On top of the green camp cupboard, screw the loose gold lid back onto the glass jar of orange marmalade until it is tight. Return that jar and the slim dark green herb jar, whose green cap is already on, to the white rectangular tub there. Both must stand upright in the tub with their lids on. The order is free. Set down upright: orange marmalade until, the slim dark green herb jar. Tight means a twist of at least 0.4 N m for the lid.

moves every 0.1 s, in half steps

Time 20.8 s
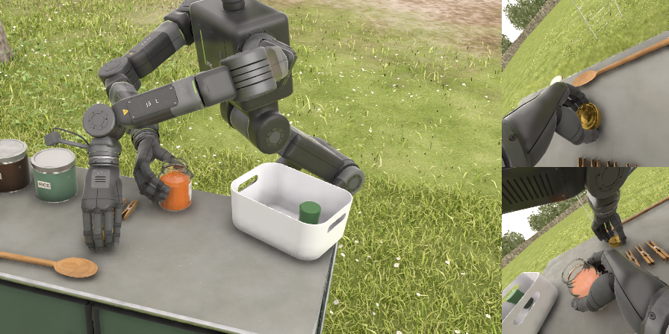C529 R471669529580534450447500415067t515505624i521586625m504586625r488587622l473586610e418657648 L435680493500600500490500599057t515492624i521421625m504420625r488424621l472410609e507605531

Rt500516500i500494500m500499500r500498500 Lt501484499i500507499m500501499
Rm500498500 Lm500503499
R500498502t500515500i500492500m500496500l500499500 L500498502i500508499m500506499r500501500
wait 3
L500498502
hold
L500500502
hold
hold
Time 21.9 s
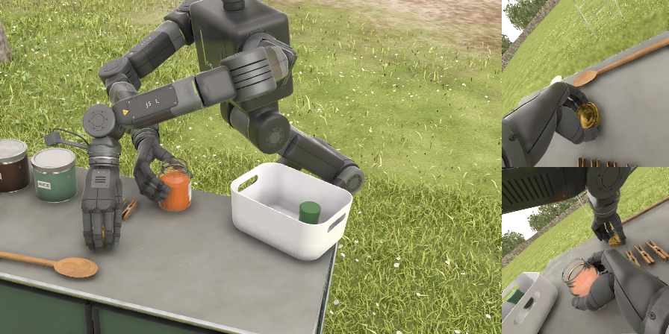C529 R471669529580534450447500415065t515506625i521586625m504587626r488587622l473583609e418657648 L435680493500600500490500599054t515489624i521421625m504420625r488426621l472410609e507605531

L500480502500494500500
L500456502500486500500
L498428502500480500500
L500410504500474500500
L507398509500470500500
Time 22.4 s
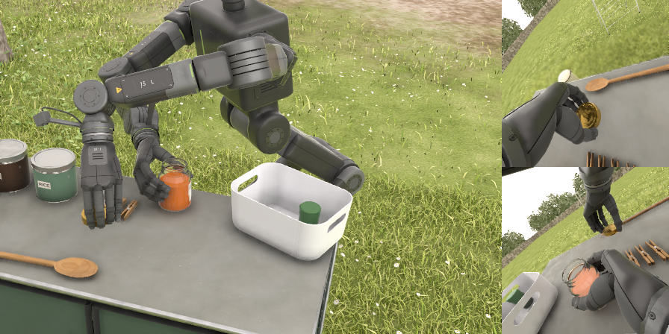C529 R471669529580534450447500415065t515506625i521586625m504587626r488587622l473583609e418657648 L435665493500600500473500596054t515489624i521421625m504420625r488426621l472410609e505599533

L516398516500468500500
L534416539500468500500
L555442559500468500500
L570466573502468498500e546486497
L575482577502466498500e548494495
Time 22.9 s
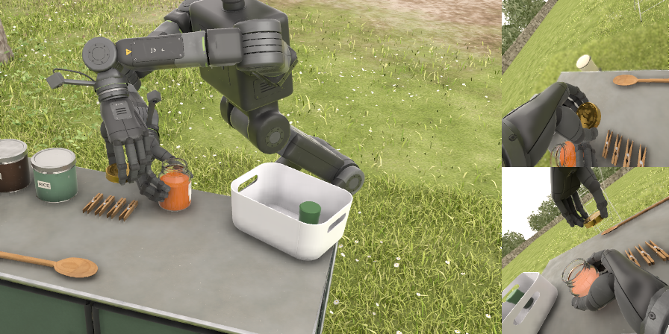C529 R471669529580534450447500415065t515506625i521586625m504587626r488587622l473583609e418657648 L448648506500600500446500584054t515489624i521421625m504420625r488426621l472410609e511591535

L575492579500466500500e543478505
L573494581500468500500e540458518
L571492579502470498500e535448526
L566492569502472498500e529448529
L552494555502476498500e525462524
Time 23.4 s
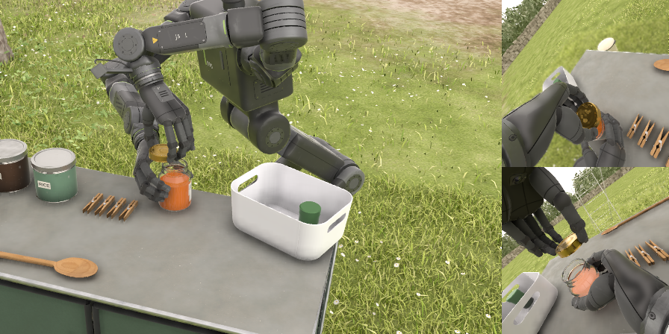C529 R471669529580534450447500415065t515506625i521586625m504587626r488587622l473583609e418657648 L466647525500600499425500566054t515489624i521421625m504420625r488426621l472410609e522580540

L536496540502484500500e516474516
L521500524502490500500e507482513
L511498513e503486510
Le500494504
hold
